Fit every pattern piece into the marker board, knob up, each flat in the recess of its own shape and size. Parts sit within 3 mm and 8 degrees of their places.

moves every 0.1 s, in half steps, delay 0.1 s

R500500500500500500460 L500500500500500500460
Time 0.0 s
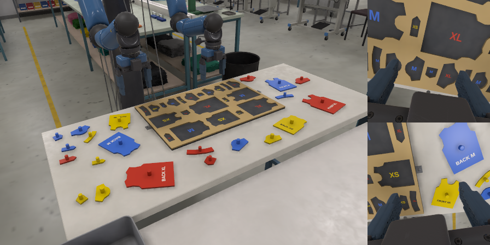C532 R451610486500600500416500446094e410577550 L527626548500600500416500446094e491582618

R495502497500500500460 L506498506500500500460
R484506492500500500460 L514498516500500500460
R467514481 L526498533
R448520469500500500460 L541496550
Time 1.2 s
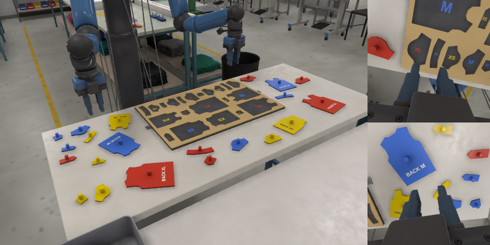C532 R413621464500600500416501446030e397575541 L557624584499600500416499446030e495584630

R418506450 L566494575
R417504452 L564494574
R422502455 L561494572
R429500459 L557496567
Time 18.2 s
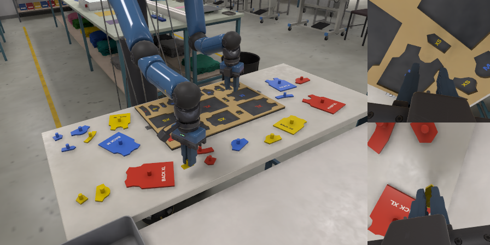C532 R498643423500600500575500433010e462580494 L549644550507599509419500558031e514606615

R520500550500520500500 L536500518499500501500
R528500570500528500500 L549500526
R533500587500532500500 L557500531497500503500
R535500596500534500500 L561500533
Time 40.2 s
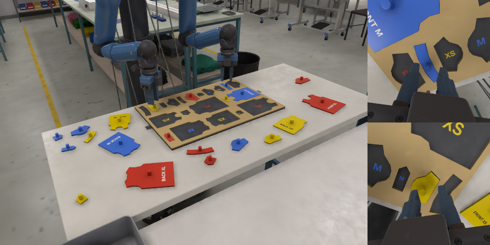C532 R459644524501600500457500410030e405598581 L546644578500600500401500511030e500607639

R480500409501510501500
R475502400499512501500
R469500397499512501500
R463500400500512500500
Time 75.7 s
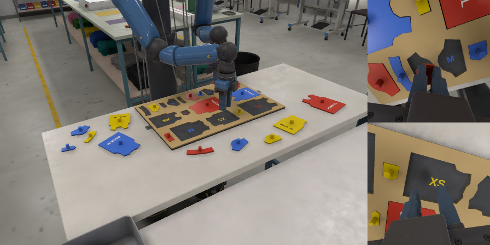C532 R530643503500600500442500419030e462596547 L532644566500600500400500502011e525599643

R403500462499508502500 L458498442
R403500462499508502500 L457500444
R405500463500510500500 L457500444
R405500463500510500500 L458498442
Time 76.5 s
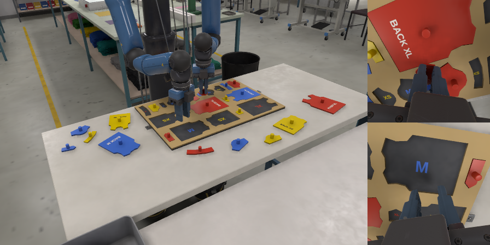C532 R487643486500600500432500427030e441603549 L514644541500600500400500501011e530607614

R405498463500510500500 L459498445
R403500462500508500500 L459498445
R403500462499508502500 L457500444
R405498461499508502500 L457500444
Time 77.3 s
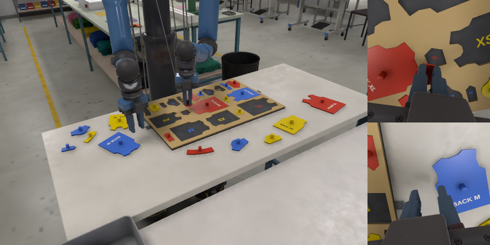C532 R445643470500600500423500436030e430603545 L496644517500600501400500501011e522606589

R444512478500506500500 L494524492
R466522487 L499532497
R485518495 L502520501
L502506501
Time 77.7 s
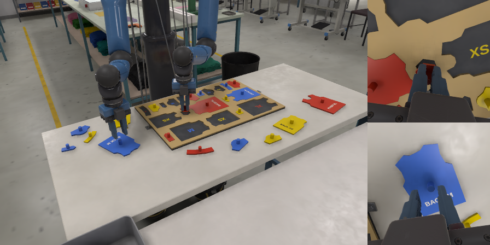C532 R434646465500600501421500439030e427603543 L495650516500600501400500502011e522606589

hold
hold
L499498502
hold
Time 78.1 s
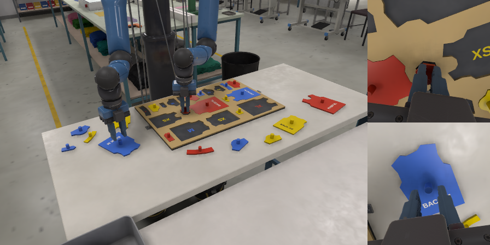C532 R434647465500600500421500439030e428603543 L495650516500600500400500502011e522606589

R502506501 L500500500
R502518501 L500504500
R499526502 L500508500
R499528502 L499512502
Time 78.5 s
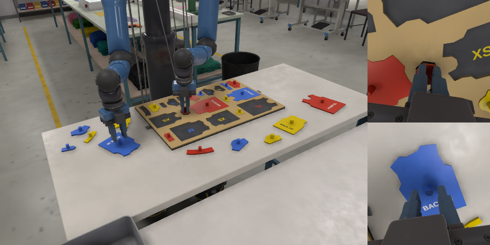C532 R434650465500600500421500439030e427603544 L495651516500600500400500502011e522606589

R500524500 L500510500
R500514500 L500506500
R500506500 L500504500
hold
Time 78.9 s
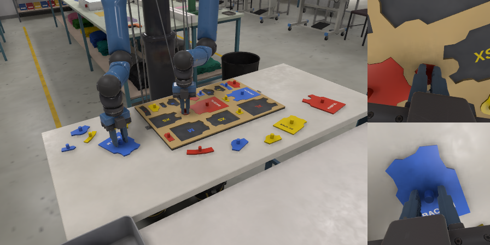C532 R434654466500600500421500439030e427603545 L495653516500600500400500502011e522606590

hold
R500498500498502499470 L500500500500500500519
hold
R500500500500500500500
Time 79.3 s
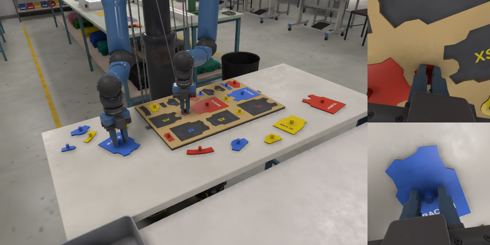C532 R434654465500600500420500440030e427603545 L495653516500600500400500502011e522606590

hold
hold
hold
R500496500 L499496502
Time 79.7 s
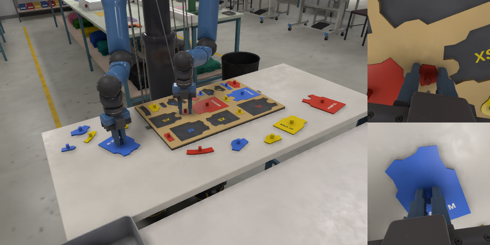C532 R434654465500600500420500440013e427603545 L495653516500600500400500502030e522606590

R500476500 L499480502
R502454501 L502464501
R510450503500496500500 L514458496498502499500
R521458507500490500500 L530462493500504500500
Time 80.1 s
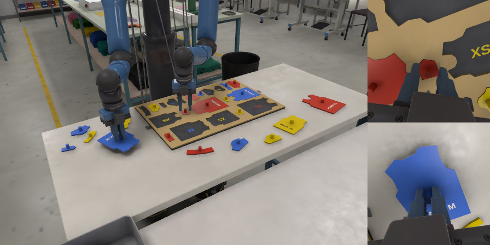C532 R435647466500600500421500439013e428603544 L496647515500600500400500502030e522606589

R538476512500480500500 L552478487500504500500
R554492515502472501500 L575492482500506500500
R566500517502468501500 L593500480500508500500
R572500519500464500500 L600500476500508500500
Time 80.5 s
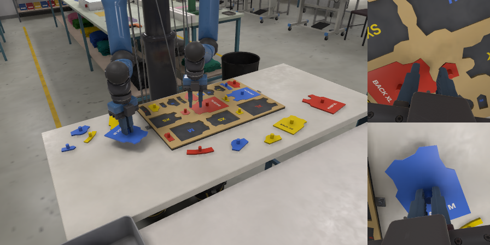C532 R446644469499600500434500425013e431603545 L511644512499600500400499507030e525606588

R573500521500462500500 L602500476501510498500
R571500521500462500500 L602500476501510498500
R571500521501464498500 L602500476498508499500
R573498521501464498500 L605498475498508499500
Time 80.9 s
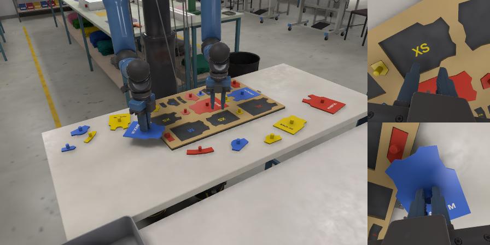C532 R462644473499600500459500409013e435603546 L534644506499600500401499514030e529605584

R574498520500464500500 L605500475501510498500
R572500519500462500500 L603500474501510498500
R571500521501462498500 L602500476501508498500
R571500521501464498500 L602498476499508497500
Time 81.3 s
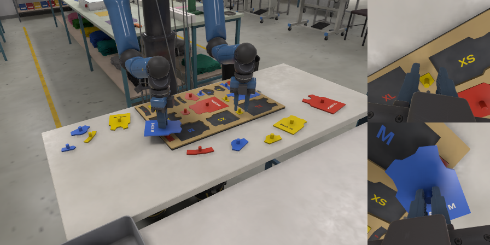C532 R478644478499600500486500401013e440603546 L557644501499600500402499520030e536602576

R573498521500464500500 L602498476499508497500
R571498521500464500500 L602500476500508500500
R565498519500466500500 L603500474500510500500
R558500517501470498500 L600498476499510497500
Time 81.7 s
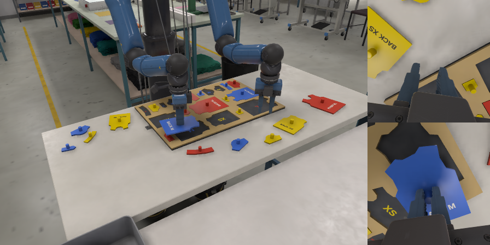C532 R494644482499600500514500401013e446601545 L580644495499600500404499527030e546597567

R542506512501478498500 L593498478499508497500
R525512508500488500500 L582500480500506500500
R511524504500494500500 L559512486500504500500
R502530501 L536524493499504497500
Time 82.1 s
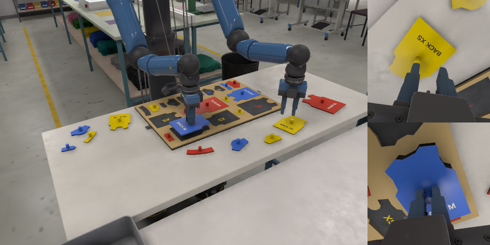C532 R500647484499600500526500403013e449600544 L598645491499600500405499532030e557590559

R497520501 L516518497499502497500
hold
hold
hold
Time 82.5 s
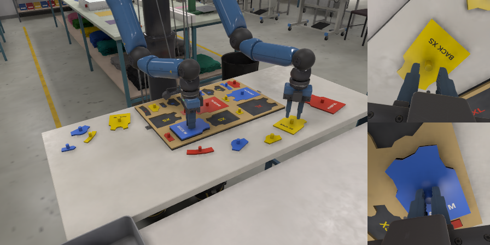C532 R500650484500600500526500403013e449600544 L600648491500600500406500533030e557589558

hold
hold
R500502500 L501512498
R499506502500502500500 L499524496
R499508502 L499526497
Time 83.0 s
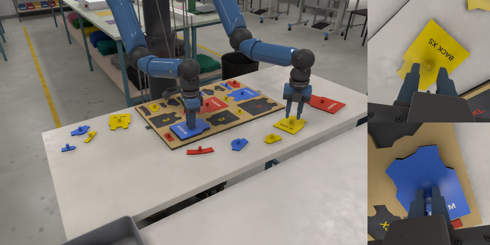C532 R500650484499600500525500403013e449600545 L600650490500600500406500533030e558588558

R500510500 L500524500
R500508500 L500518500
R500504500 L500510500
hold
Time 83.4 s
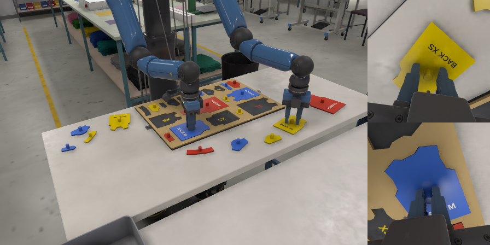C532 R500652484500600500525500403013e448600545 L600654490500600500406500533030e558588557

L499500502
R497500501500500500517 L499500502500500500470
hold
R500500500
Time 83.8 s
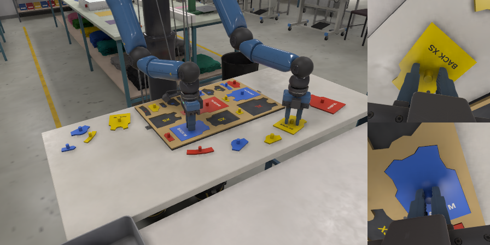C532 R500653484500600500525500403013e448600545 L600655490500600500406500533030e558588558

hold
hold
hold
R500496500 L500494500
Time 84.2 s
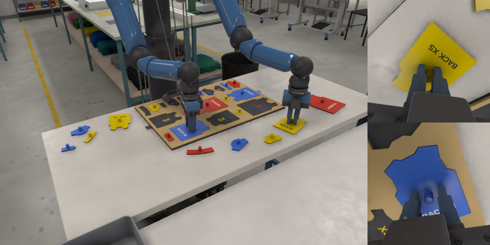C532 R500653484500600500525500403030e448600545 L600655490500600500406500533013e558588558

R499482502 L500476500
R500466500 L497456501
R502458494500504500500 L486450504500496500500
R503462484500508500500 L472458510500490500500
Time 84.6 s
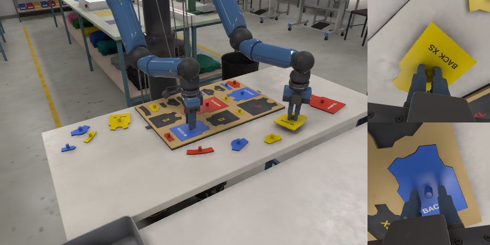C532 R500647484500600500524500403030e449600544 L599647490500600500405500532013e557589559

R505478470500516500500 L449476515500480500500
R510492457500524500500 L426492520502474501500
R512498449500528500500 L408500525502468501500
R513500445500530500500 L401500527499464502500
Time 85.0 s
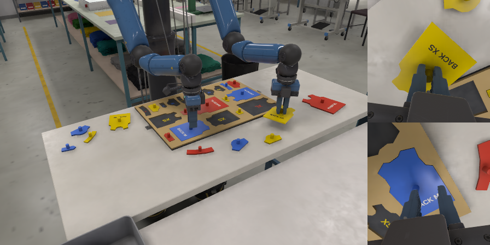C532 R502644475500600500507500400030e453596537 L584644495501600500401501513013e548596565

R514498444500530500500 L398500528499464502500
R514498444498530499500 L398500530500464500500
R514498444498530499500 L398500528500464500500
R512498443500530500500 L398500528501464503500
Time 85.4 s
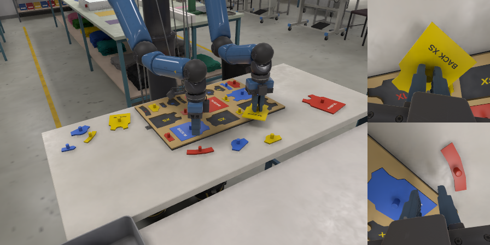C532 R506644462500600500484500401030e458588526 L561644501501600499401501485013e537602576

R513498445500528500500 L405500526501468503500
R513502454498526499500 L417500524499472502500
R509514467498518499500 L440500516499478502500
R504524480498512499500 L463500511500486500500
